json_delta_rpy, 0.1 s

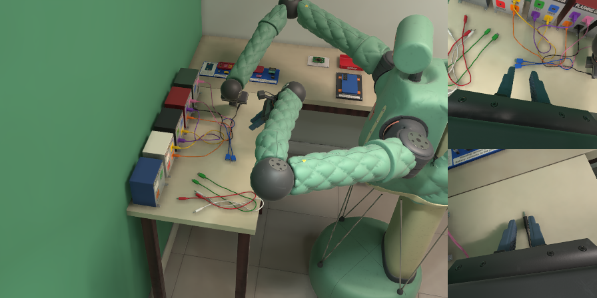R 701 -275 40, -5 -64 -76, -100 8 0, 23. L 597 60 200, 64 -2 -77, -2 -100 1, 29. Base. Camera 492 1458 1366, 11 -72 -68, -99 -16 1

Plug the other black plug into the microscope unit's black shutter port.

{"right": {"position": {"x": -1.8, "y": -0.3, "z": -7.6}}}
